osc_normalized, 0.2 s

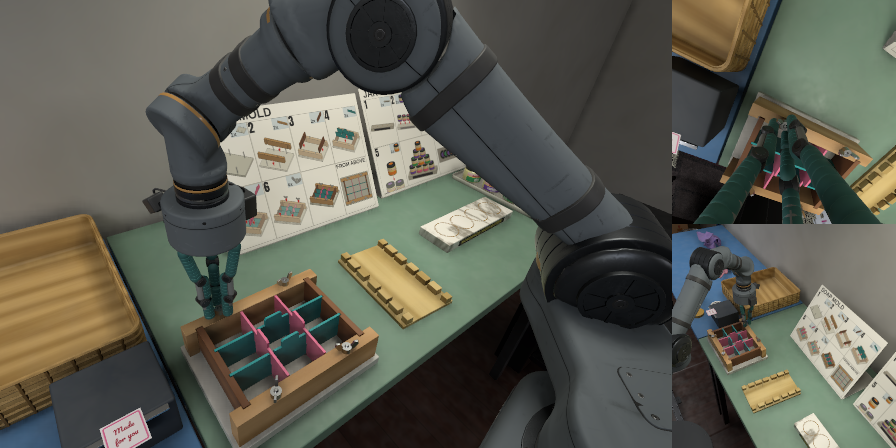R 548 51 87, 0 0 -100, 87 -50 0, 15. Base. Camera 163 255 539, 52 -64 -57, -74 -67 8

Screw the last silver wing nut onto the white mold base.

[0.004, -0.001, 0.000, -0.001, -0.003, -0.473, 0.32, 0.000, 0.000, 0.000]
